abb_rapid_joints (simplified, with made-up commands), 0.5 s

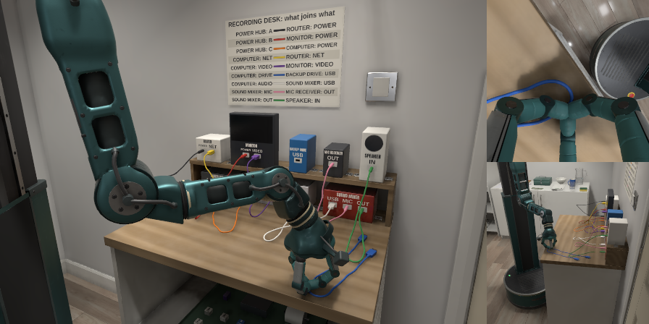R joints -17 0 91 -21 -55 -147, 433 77 1, 1 0 -100, -99 15 -1, 0, tips 0 -6 136, 6 3 137, -6 3 137. Torso joints 770. Base. Camera 261 -478 430, 8 96 -26, 100 -8 -2
MoveAbsJ [-17.5,-0.4,91.2,-20.6,-55.3,-147.4], v10, fine, tool0;
g_MoveTo 0.0;
Set_thumb [0.0,-5.9,136.4];
Set_index [6.0,3.4,136.5];
Set_middle [-5.8,3.3,137.0];
Set_torso [769.7];
Set_base [0.0,0.0,0.0];

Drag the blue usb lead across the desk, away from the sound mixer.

MoveAbsJ [-33.8,-6.6,97.6,-35.1,-70.3,-117.0], v200, fine, tool0;
g_MoveTo 5.0;
Set_thumb [0.0,7.5,125.6];
Set_index [-11.0,-6.0,120.8];
Set_middle [11.3,-6.7,120.4];
